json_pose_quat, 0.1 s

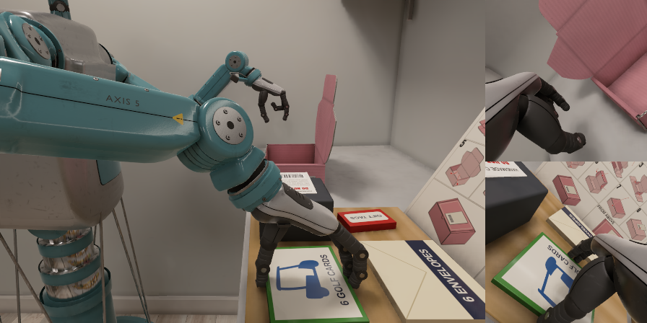R 475 -456 857, 1 0 -100, 99 -17 1, 96, tips 15 -9 123, 21 107 122, 4 107 123. L 623 200 966, 10 -3 -99, -94 34 -11, 28, tips 15 -17 124, 15 -76 125, 6 -44 75. Base. Camera 345 -780 1118, 16 95 -28, 98 -17 -4
{"right": {"position": [0.475, -0.456, 0.857], "rotation": [0.003, 0.765, 0.644, 0.004], "gripper": 0.096, "thumb": [0.015, -0.009, 0.123], "index": [0.021, 0.107, 0.122], "middle": [0.004, 0.107, 0.123]}, "left": {"position": [0.623, 0.200, 0.966], "rotation": [0.032, -0.574, 0.817, -0.044], "gripper": 0.028, "thumb": [0.015, -0.017, 0.124], "index": [0.015, -0.076, 0.125], "middle": [0.006, -0.044, 0.075]}, "base": [0.000, 0.000, 0.000]}

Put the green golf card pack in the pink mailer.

{"right": {"position": [0.475, -0.456, 0.867], "gripper": 0.086, "thumb": [0.017, 0.025, 0.125], "index": [0.020, 0.083, 0.126], "middle": [0.004, 0.097, 0.124]}}
